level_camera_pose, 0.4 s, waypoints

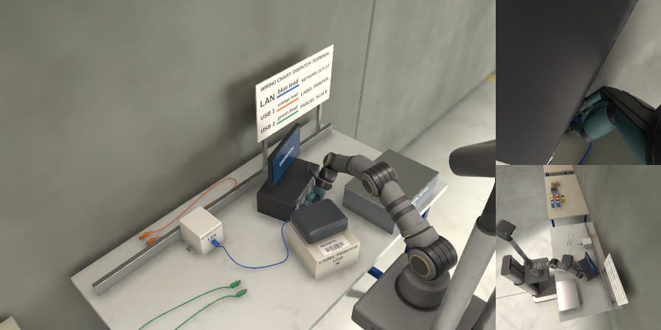R 150 1178 1133, -76 23 -62, 27 96 3, 6, tips 8 29 103, 18 47 106, 2 49 106. Base. Camera 1219, -3 64 77, 100 4 0
R538795533424523438527596503006t500500500i500500500m500500500 B500500500

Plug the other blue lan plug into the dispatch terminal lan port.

R536794534429522433526597505000t511535479i497472483m502482490
